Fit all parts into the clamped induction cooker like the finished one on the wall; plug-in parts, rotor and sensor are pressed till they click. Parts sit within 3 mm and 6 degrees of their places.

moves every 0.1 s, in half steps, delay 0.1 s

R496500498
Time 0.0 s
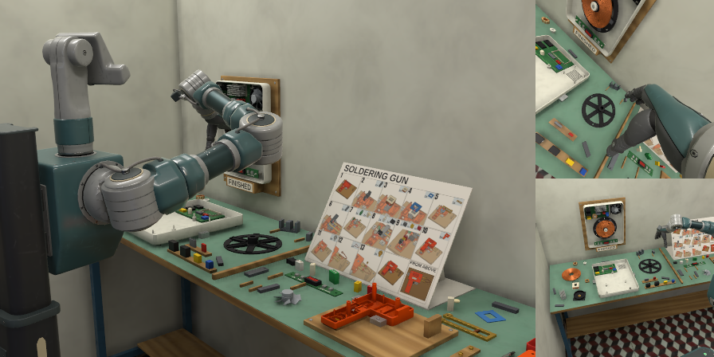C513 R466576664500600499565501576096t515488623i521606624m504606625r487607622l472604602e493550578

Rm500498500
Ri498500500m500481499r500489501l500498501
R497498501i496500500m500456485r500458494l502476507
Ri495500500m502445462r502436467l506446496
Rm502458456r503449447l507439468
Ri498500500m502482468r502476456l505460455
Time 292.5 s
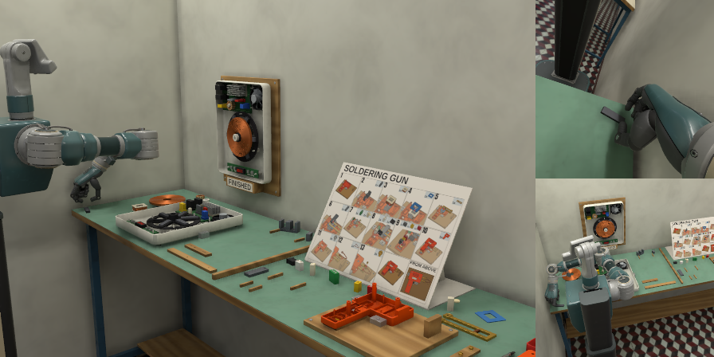C513 R329643789500600500408500462013t517527606i518567608m506543574r490540566l478539560e395580737

hold
hold
R498514490e502524495
R498528484500498500500e506542487
R500536485e501554487
R500534489e499552487
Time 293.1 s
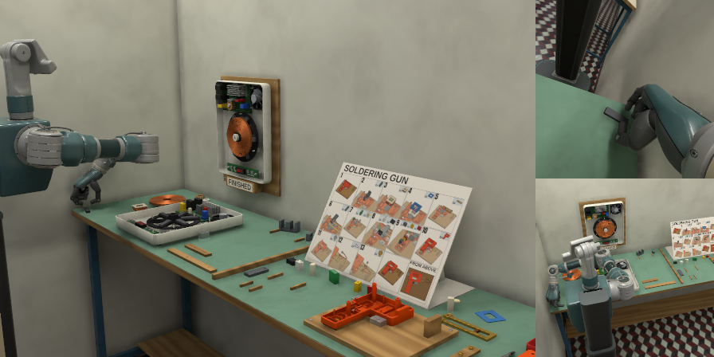C513 R329647787500600500408499461013t517527606i518567608m506543574r490540566l478539560e396586735

R498528495e495544491
R499518497e496528494
R500508500501500498500e496514498
R500508500i499501501
hold
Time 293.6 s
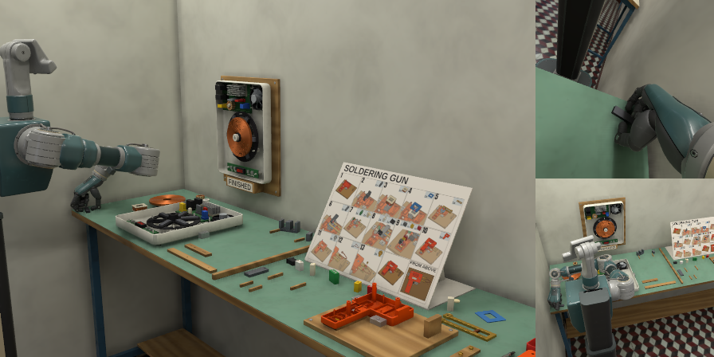C513 R329651786500600500408500461013t517527606i518566607m506543574r490540566l478539560e395593733

hold
Rt501505500i500496501
Re499512497
R500506500
Ri500496501
R502506501
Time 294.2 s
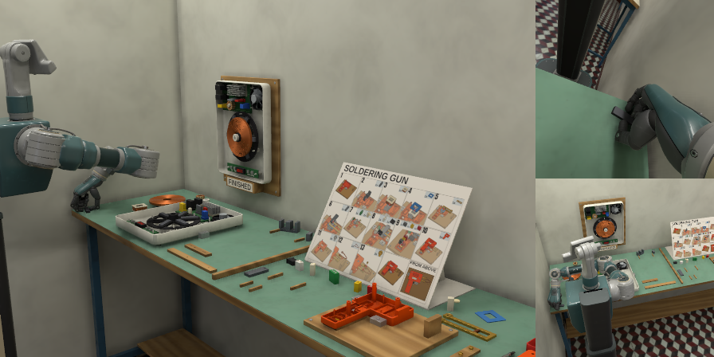C513 R329651786500600500408500461008t518531606i518565607m506543574r490540566l478539560e395594733

Rt500502501i500496501
Rt500502500i501496500
Rt500502500i501496500
Rt500503500i501496501
hold
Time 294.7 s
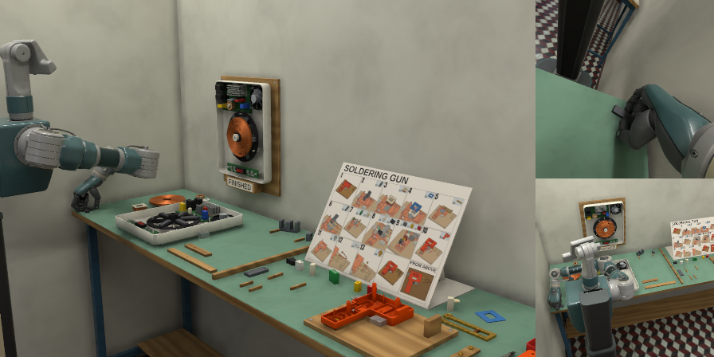C513 R329651786500600500408500461004t518534606i518562607m506543574r490540566l478539560e395594733

Rt500499500i499500500
Rt500501498i500497498m500500499r500500499l500500499
Rt500504497i500495497m500500497r500500497l501500497
Rt501505498i501494498
Rt501505498m500500497r500500497l501501497
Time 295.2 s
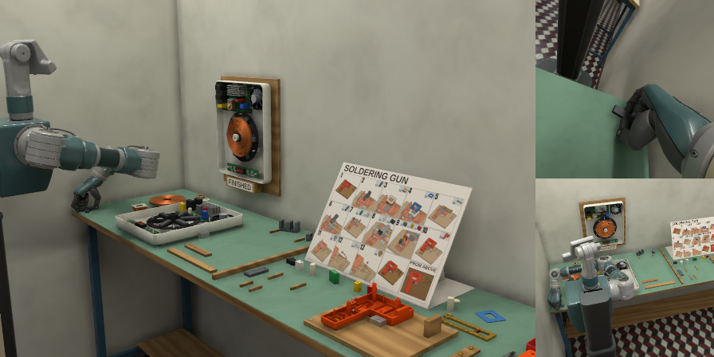C513 R329651786500600500408500461003t518535605i518561606m507543572r490540563l479539557e395594733

Ri501494499m500500497r500500497l501501497e497514497
Rm500500497
R502504501m500500497r500500497l500500498
Rm500500497r500500497l500500498
hold
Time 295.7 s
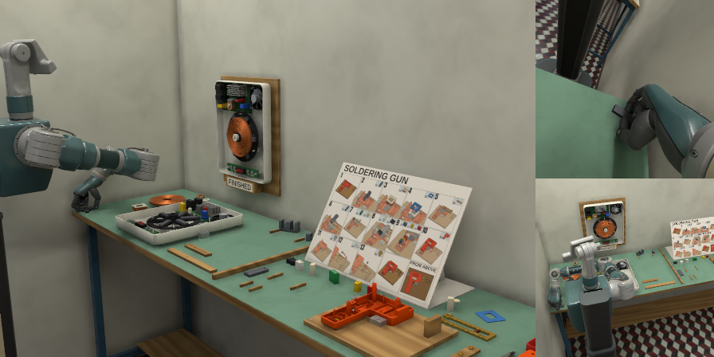C513 R329651786500600500408499461002t518535605i518561607m507543567r490540559l479540554e395596733

Rm500500497r500501498l500501498
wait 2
Ri501493498m500501498r499501499l500501499
R500496500
R500480500
R501450498t500506498r500501499
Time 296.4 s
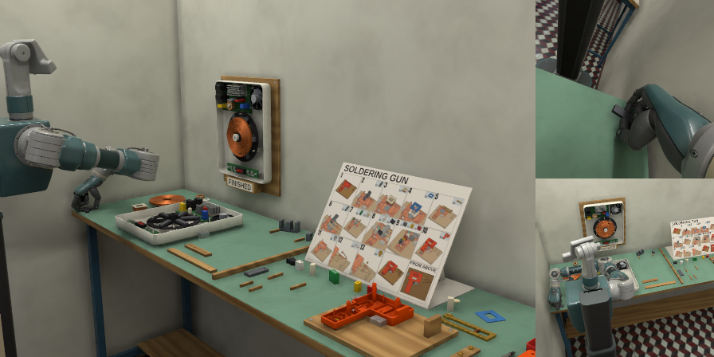C513 R329650786500600500408500461003t518534606i518560607m507544563r490542557l478542551e395595733

R499418497
R509404489500494500500e517442501
R530408472498482499500
R553430456499472497500
R567462444499466497500
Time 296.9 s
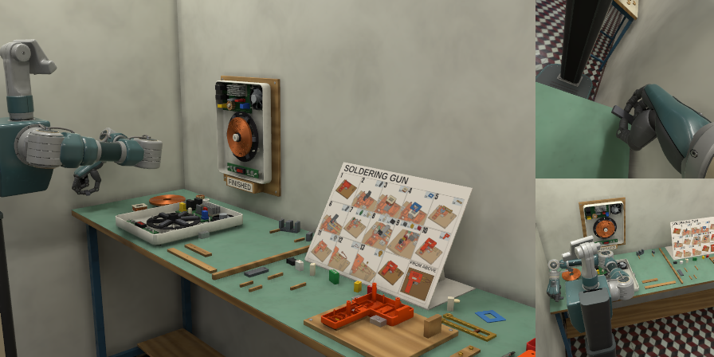C513 R334630782501600500412500453003t518534606i518560608m507544563r490542556l478542551e401582731

R574488439499462497500
R576498438497460497500
R576500438497460497500
R576502438497460497500e530478457
R576502438497460497500e531448455
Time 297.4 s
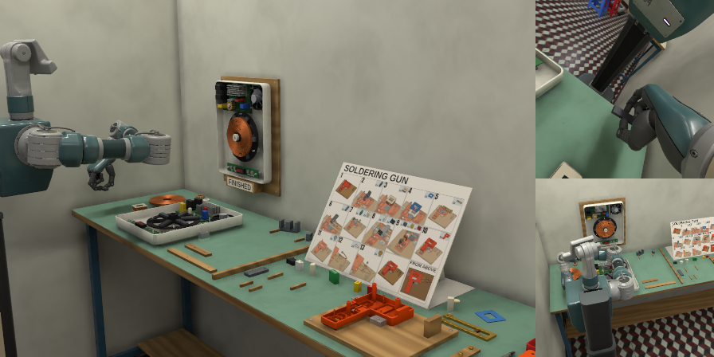C513 R354627767502600500432502426003t518534606i518560608m507544563r490542556l478542551e410579719

R574502437497460497500
R574500437497460497500
R576500438497460497500
R576500438498460495500e512386455
R574500437498462495500e504364456
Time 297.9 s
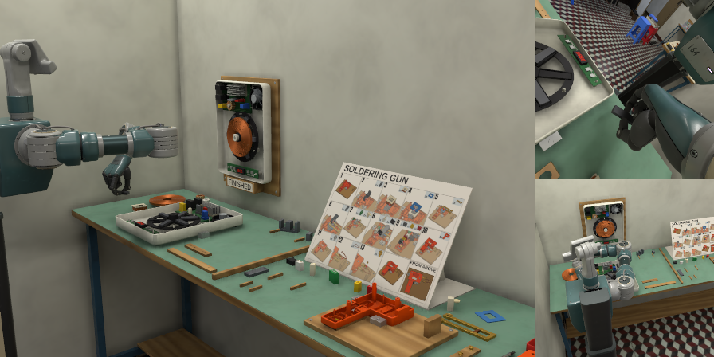C513 R374627751504600500463502407003t518534606i518560608m507544563r490542556l478542551e417565706

R576496438498462495500e500398452
R574502437496460498500e507460444
R578502439497460497500e511480437
R575506440497460497500e513494431
R566522446497466497500
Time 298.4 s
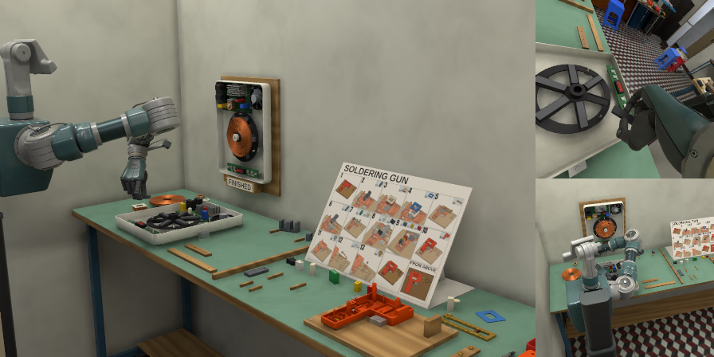C513 R395627734507600501498501400003t518534606i518560608m507544563r490542556l478542551e419550690

R548546460497474497500
R528560477499484497500
R510552493
R500532500
hold
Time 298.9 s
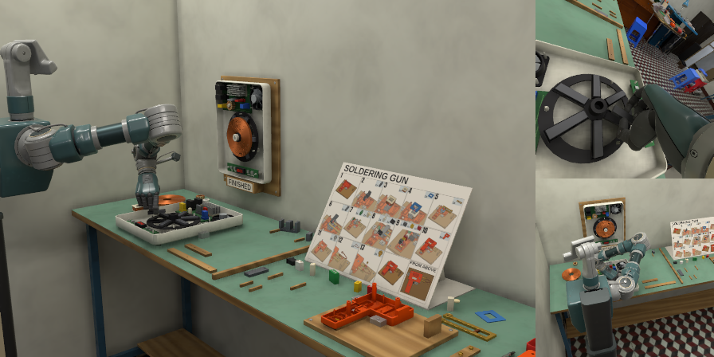C513 R405639727508600501514500401003t518534606i518560608m507544563r490542556l478542551e421556685

R496502500
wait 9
R497498501
hold
hold
R499508502
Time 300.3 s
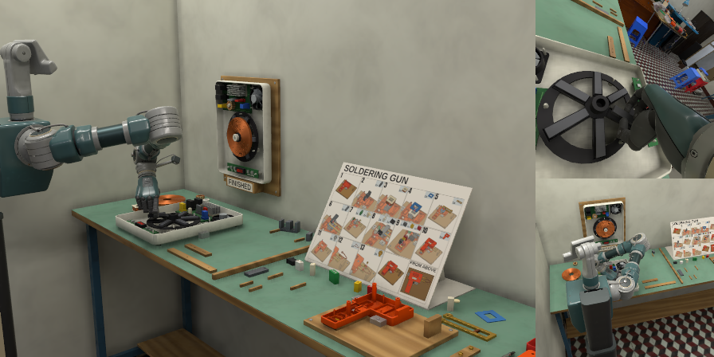C513 R404639727508600501514500401003t518534606i518560608m507544563r490542556l478542551e421556685

R499516502498500499500
R500516500
R498512499
R496508498
R496506500
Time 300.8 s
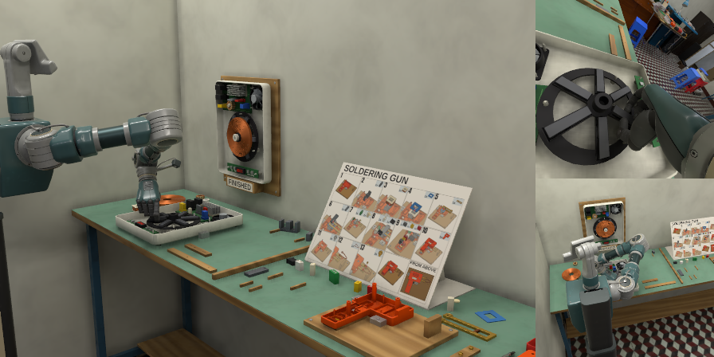C513 R405643727508600500514499401003t518534606i518560608m507544563r490542556l478542551e421558687

R496504500
R493504501499500502500
R494504499499500506500
R496504500499500508500
hold
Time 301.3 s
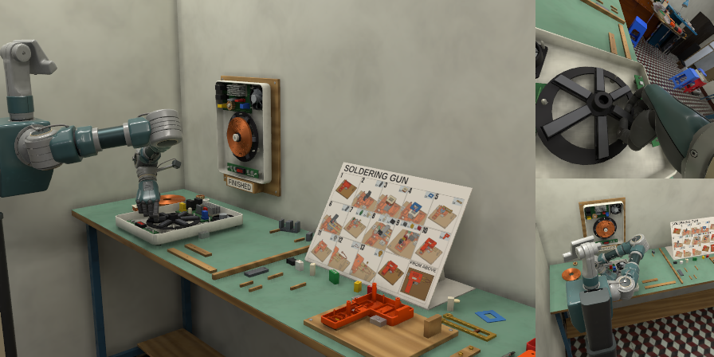C513 R404643727505600500514499401003t518534606i518560607m507544563r490542556l478542551e421559686

hold
Rt500504499i501495498
Rt500501499i500498499
R496502500t500499500i500501500
Rt500498500
Rt500498500i500502500
Rt500497501i499503500
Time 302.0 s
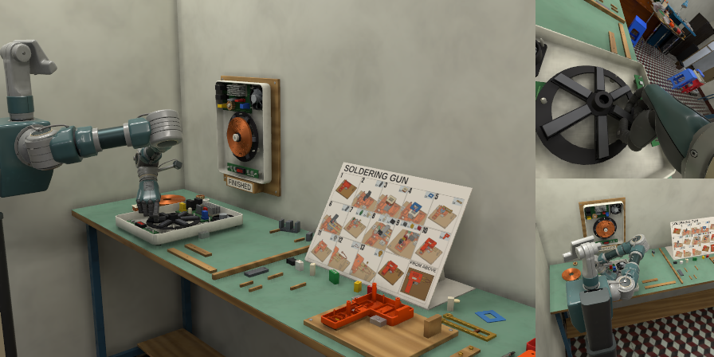C513 R404643727505600500514499401005t518533605i518561607m507544563r490542556l478542551e421559686

Rt500495502i499505501
Rt500495502i499505501
Rt500495501
Ri500501500m500499503r500499502l500499502
Rt499500499m500499506r500499504l501498503
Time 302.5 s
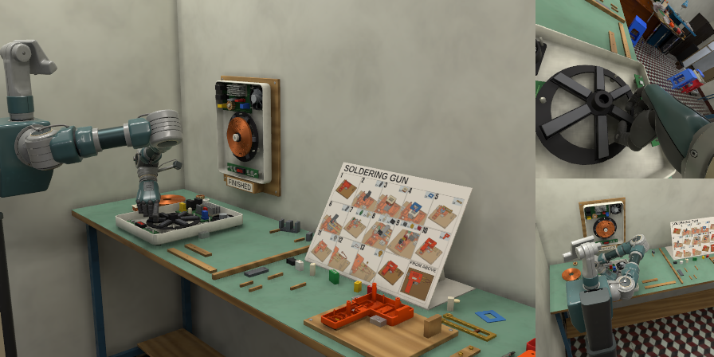C513 R404643727505600500514499401013t518527606i517567607m507544563r490542557l478541551e421559686

Rl501498505
R498498499m500500506r500499506l500499503
R498496499m500500506
Rr500499505l500500502
Rr500500502
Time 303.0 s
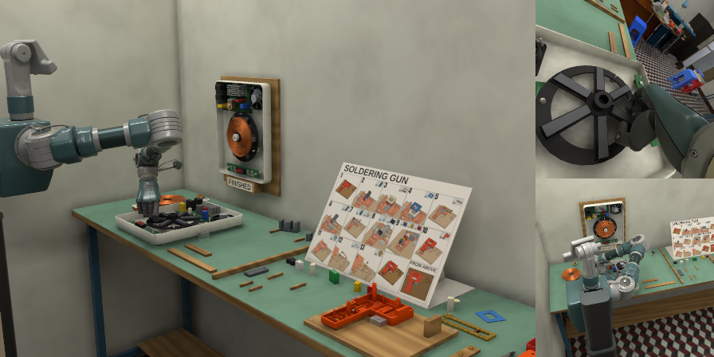C513 R404643727505600500514499401012t517528606i517567607m507543573r490540565l478539557e421559686

Rr500500502
Rl500500502
hold
R497496501
R497478501l501500501
R497456501
R496434498e495458482
R496428498e492454483
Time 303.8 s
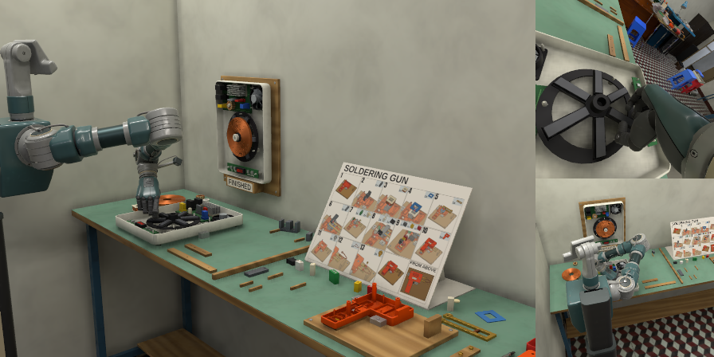C513 R404637727505600500514499401012t517528606i517567607m507543574r490540566l479539559e421554684

R497438501e490452487
R497460501e489460500
R497480501e493472501
hold
hold
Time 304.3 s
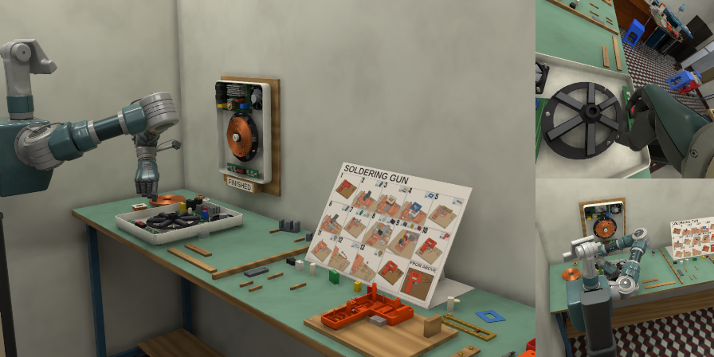C513 R404626727505600500514499401012t517528606i517567607m507543574r490540566l479539559e419545683

hold
Rt500499502i499501503
Rt501493509i498509511
Rt501479517i497523517
Rt500468516i498531513
Rt498469508i500525505
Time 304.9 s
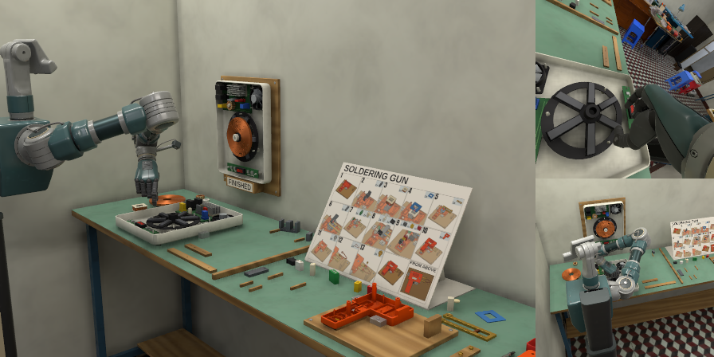C513 R404626727505600500514499401043t518508623i514590625m507543574r490540566l479539559e419546683

Ri501516499
Rt498491498
hold
hold
R503498519500492500500t500509501i500495502
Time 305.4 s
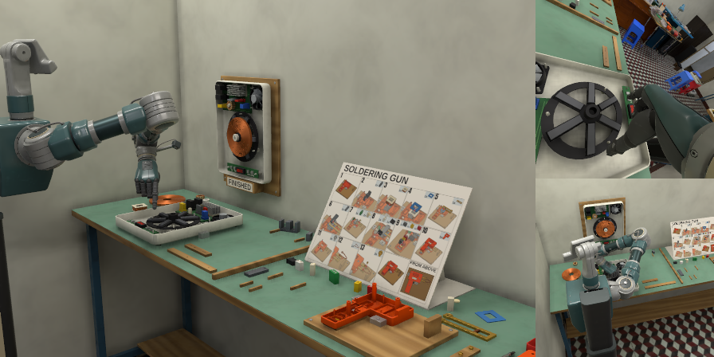C513 R404626727505600500514499401071t515488623i515606624m507543574r490540566l479539559e419546683

R510498537500482500500t500515502i500489502
R513500559499472502500t500516501i500489501
R516500571499466502500t500512500i500488500
R519500579500462500500t500510500i500489500
R521500580500462500500i500488500
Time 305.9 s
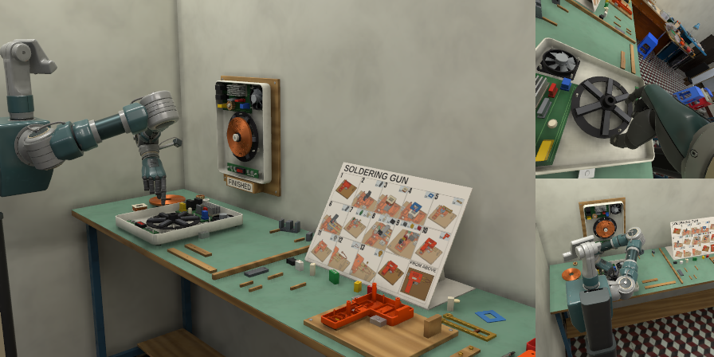C513 R408626742503600500538499408043t515508625i515589625m507543574r490540566l479539559e417546695

R521500580500462500500t500507500i500489500
R520498581500462500500t500504500i500496500
R520498581501462498500i500496500
R521500580501462498500t500502500e481502548
R521500580500462500500t500501500i500497500e480502546
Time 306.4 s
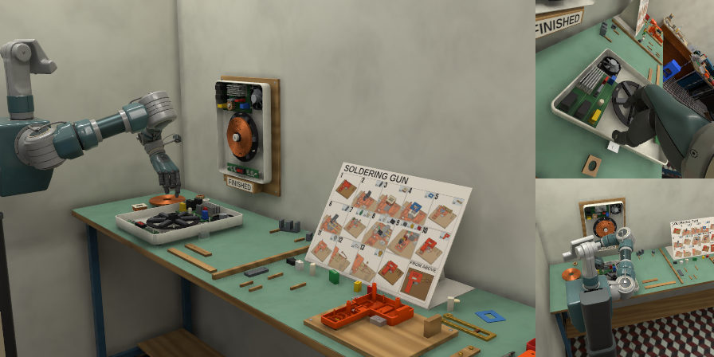C513 R414626763502600500567499426032t515514625i515578625m507543574r490540566l479539559e412547708

R521500580500462500500t500506499i500493499m500500499r500500498l500500499
R521500580500462500500t500501500i500499500m500500501r500500499l500499500
R521500580500462500500i500502500r500500501
R521498580501462498500r500500501l500500501
R521500580501462498500
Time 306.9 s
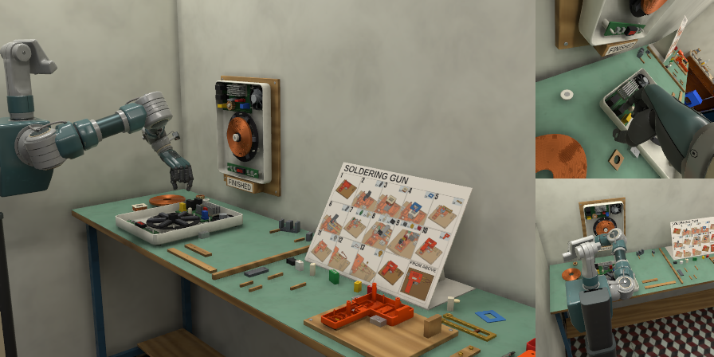C513 R420626785501600500588499453029t515516625i515577625m507543575r490540566l479539560e407549719

R521500580500462500500
R521500580502462501500
R521500580502462501500
R521500580500462500500
R520502581500460500500
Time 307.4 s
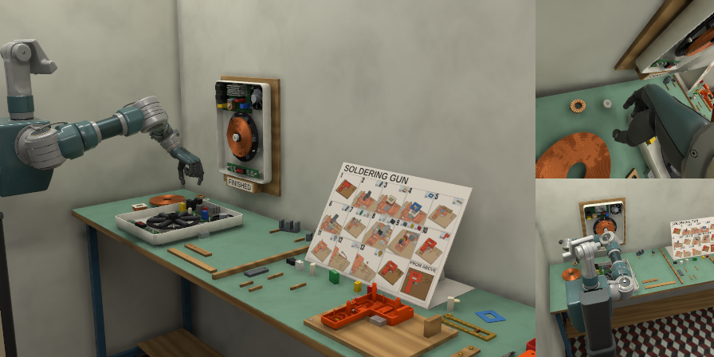C513 R426627806500600499599500485030t515516625i515578625m507543575r490540566l479539560e401555729

R519510579503462499500e480550535
R516532562503470499500e486572531
R512554542502480501500e488580523
R505554522502490501500e492568514
R501540507
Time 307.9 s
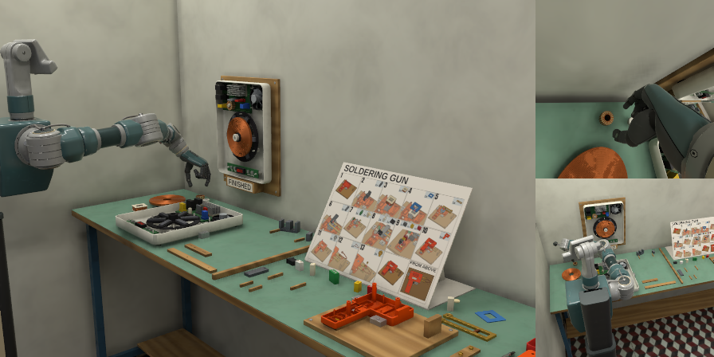C513 R430636820499600499600501509030t515516625i515578625m507543575r490540566l479539560e397570736

R498520499e498526499
hold
hold
R498500499
hold
hold
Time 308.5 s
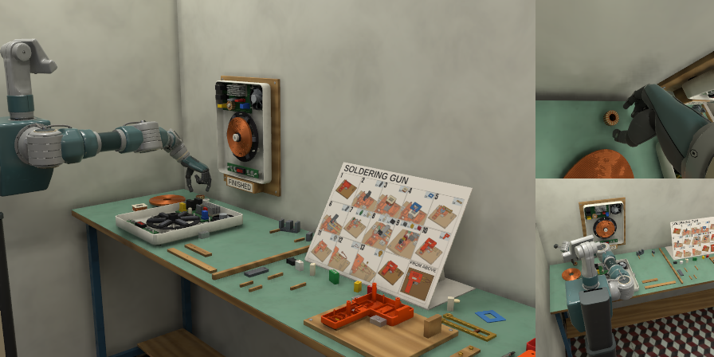C513 R430638820500600500600500509030t515516625i515578625m507543575r490540566l479539560e397573735

hold
R499508506500494500500e495518502
R499520513500490500500e490534507
R500530511500490500500e490540507
R499532506501492498500e491538505
R499526502e493532506
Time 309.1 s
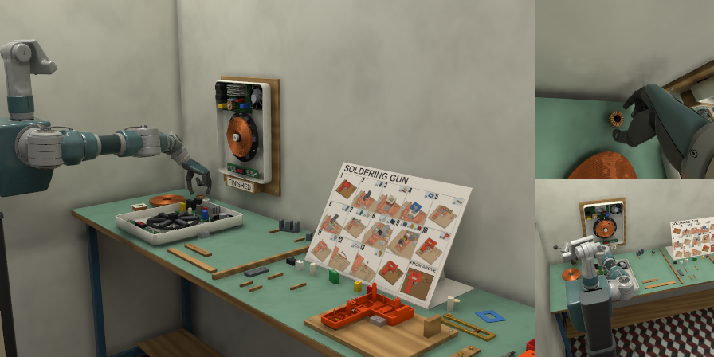C513 R431643822499600500599501515030t515516625i515578625m507543575r490540566l479539560e396580736

R497518501e492524503
hold
hold
hold
hold
hold
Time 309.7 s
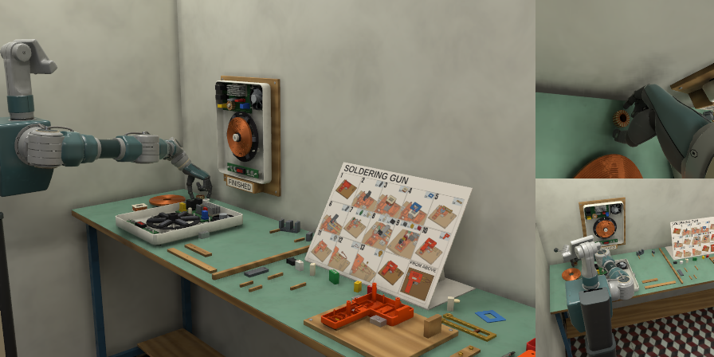C513 R431646823500600500599500516030t515516625i515578625m507543575r490540566l479539560e395582736

R499498497
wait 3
Rt500506500i500495500
R496500498
Rt500506500i500495500
Rt500505500i500495500
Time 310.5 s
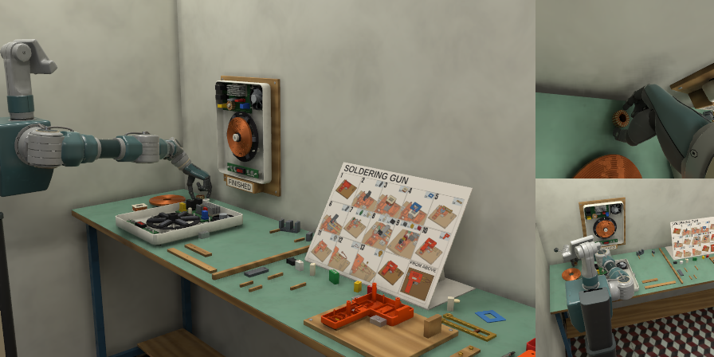C513 R431646823500600500599500516023t515521625i515574625m507543575r490540566l479539560e396582736

Rt500505500i500495500
Rt500505500i500495500
Rt500502499i500498499
Rt500507498i501493498m500500498r500500498l500500498
Rt501513497i502488497m500500497r500500497
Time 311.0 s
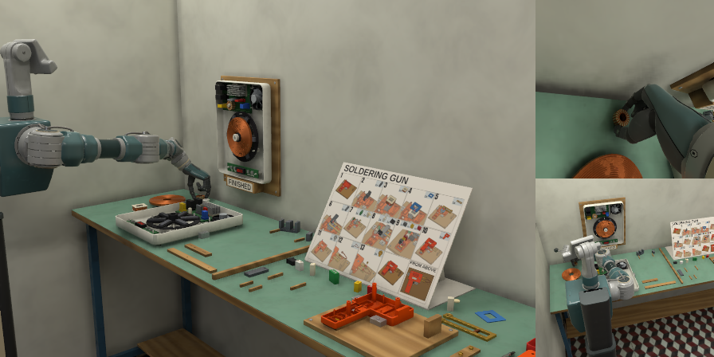C513 R431646822500600500599500516018t515524624i515570625m507543574r490540566l479539560e396582736

Rt501515496i502486497m500500497l501500497
Rm500500497r500500497
Rm500500497r500500497l501501497
Rm500500497r500500497
Rm500500497r500500497l500500498
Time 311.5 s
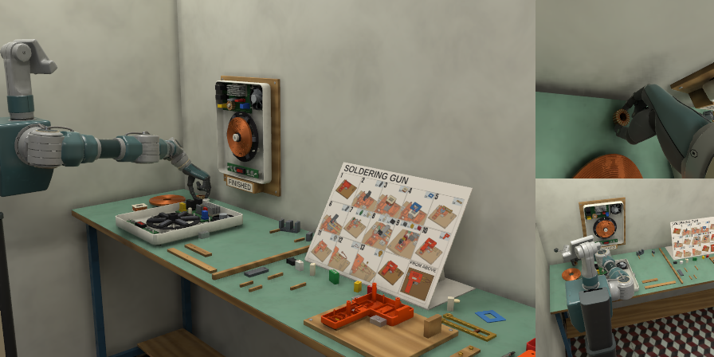C513 R431646822500600500599500516016t515525624i516570625m507543569r490540561l479540555e396582736

Rm500500497r500500497l500500498
hold
R499492497m500500497r500501498l500501498
R499478497
R497452497
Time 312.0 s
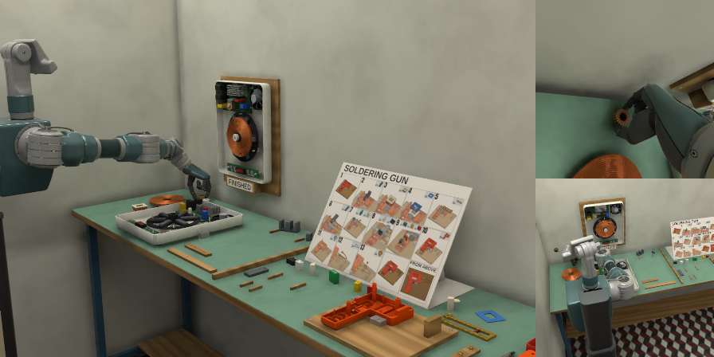C513 R431645822500600500599500516016t515525624i516570625m507544565r490541558l479541552e396581735

R496422494t502513497m500501498r499501499l500501499
R496412474500492500500
R494426440500482500500
R494454410500476500500m500501499r500501499
R495478395500472500500
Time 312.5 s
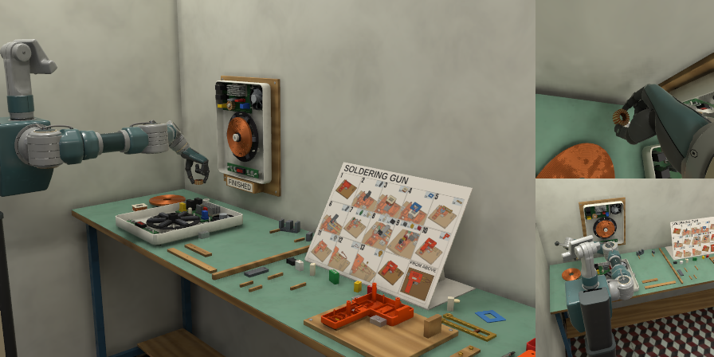C513 R430627812501600501597499526017t515525624i516569625m507545563r490542557l478542552e409571721

R492494391497470501500
R490500390497468501500
R490500390499468502500
R490500390499468502500
R492502391500468500500
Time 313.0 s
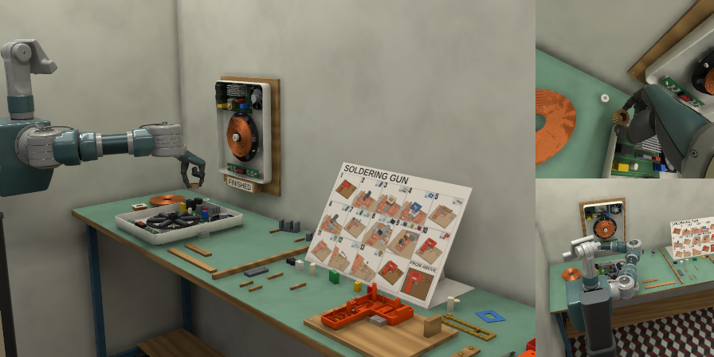C513 R429626783500600500586500552017t515525624i516569625m507545562r490542556l478542551e422569688

R492504391500468500500
R491510397499472502500
R492520411499476502500
R494530440498482499500
R497534472498490499500
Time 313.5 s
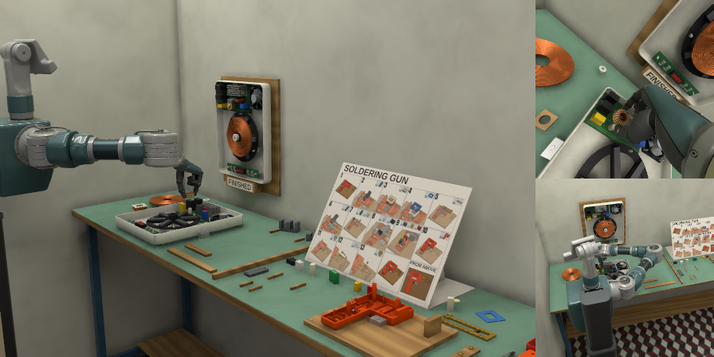C513 R428630759500600501571500570017t515525624i516569625m507545562r490542556l478542551e422571659

R497526497
hold
R497500501
hold
R498498499
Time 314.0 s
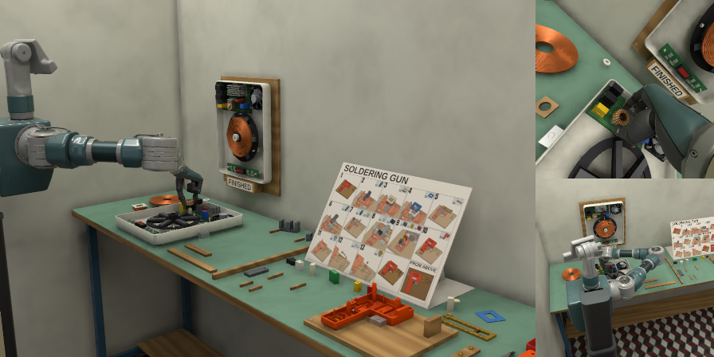C513 R428634758500600500570500571017t515525624i516569625m507545562r490542556l478542551e422572659

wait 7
R497498503
hold
hold
hold
R497510501498500499500
R498520504
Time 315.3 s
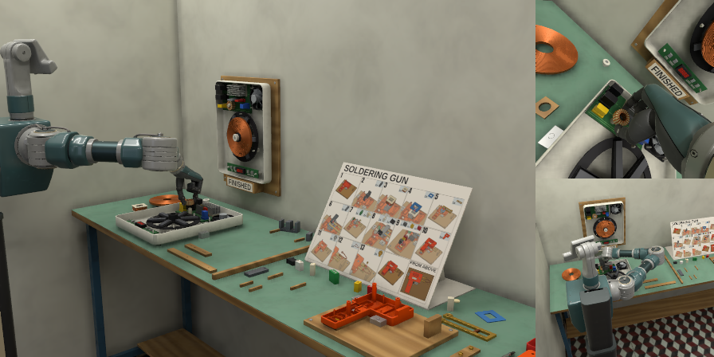C513 R428634759500600500570500571017t515525624i516569625m507545562r490542556l478542551e422573659

R498524504497500501500
R497520501
R496518498
R496516498
R496516500
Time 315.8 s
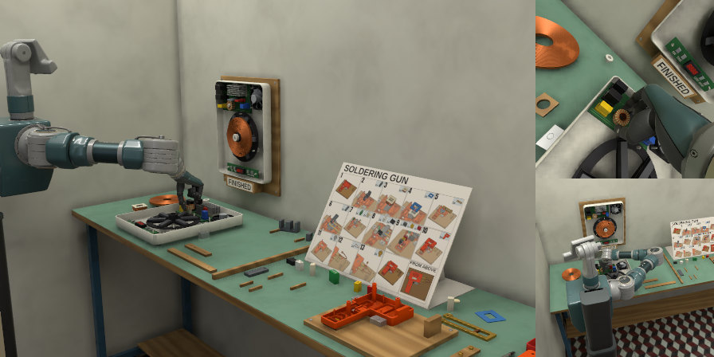C513 R428639759499600499570501571017t515525624i516570625m507545562r490542556l478542551e422575661

R496516500
R496510500
hold
Rt503512497i501485496r500501499l500500499
hold
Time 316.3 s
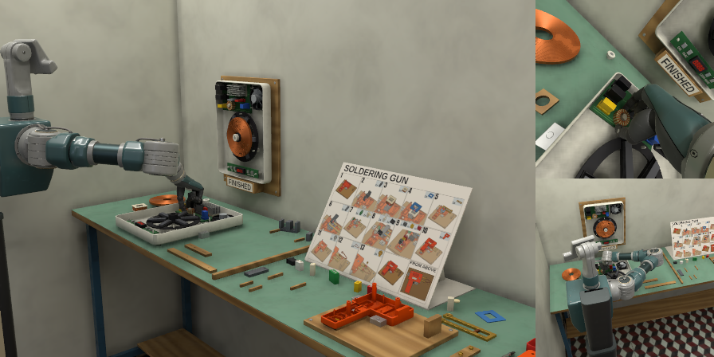C513 R428642759500600499570501571017t515526624i515570625m507545562r490542556l478542551e422576661

Rt502509498i501489497
Rt500503500i501496500r500500501l500500501
R497498501t499500500i501501500r500499501
Rt499499500i501501500
Rt500498500i501502500
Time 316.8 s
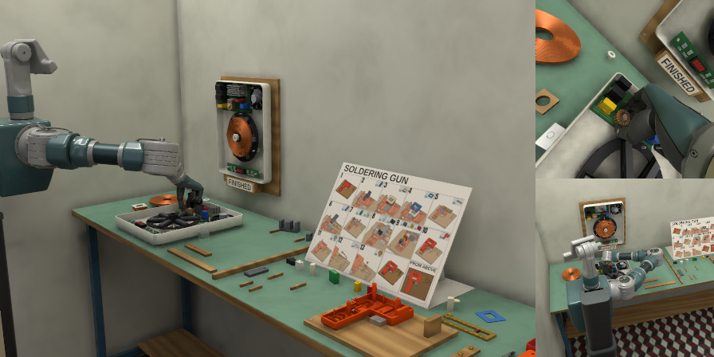C513 R428642759499600499570501571019t515524624i515571625m507545562r490542556l478542551e422576661

Rt500498500i500502500
Rt500497500i500503500
Rt500497500i500501500m500499502r500500502l501500501
Rt500497500i500501500m500498507r500500503l501498503
Rm500498507r500499503l501497504
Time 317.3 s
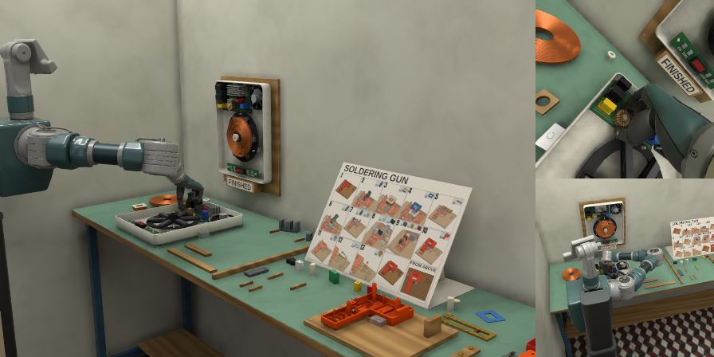C513 R428642759499600499570501571023t514521624i515574625m507544565r490542558l478541553e422576661

Rm500499507r500498506l500498505
Rm500500505l500500503
Rm500501504r500500504l500501503
Rr500500502l501500502
Rr500500502
